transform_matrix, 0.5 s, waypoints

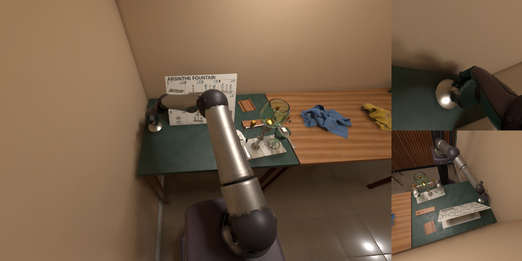R 668 352 47, 0 0 -100, 50 87 0, 14, tips 15 34 124, 24 63 125, 7 62 125, -10 40 61, -21 40 55. Base. Camera 18 149 795, 60 -5 -79, -8 -100 0
matrix: -0.866 0.500 0.000 0.668 0.500 0.866 -0.003 0.352 -0.001 -0.003 -1.000 0.047; gripper: 0.014; thumb: 0.015 0.034 0.124; index: 0.024 0.063 0.125; middle: 0.007 0.062 0.125; ring: -0.010 0.040 0.061; little: -0.021 0.040 0.055
base: 0.000 0.000 0.000

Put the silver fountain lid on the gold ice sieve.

matrix: -0.866 0.500 0.000 0.668 0.500 0.866 -0.003 0.351 -0.001 -0.003 -1.000 0.069; gripper: 0.000; thumb: 0.016 0.051 0.119; index: 0.023 0.056 0.123; middle: 0.006 0.054 0.122; ring: -0.010 0.041 0.057; little: -0.021 0.041 0.052
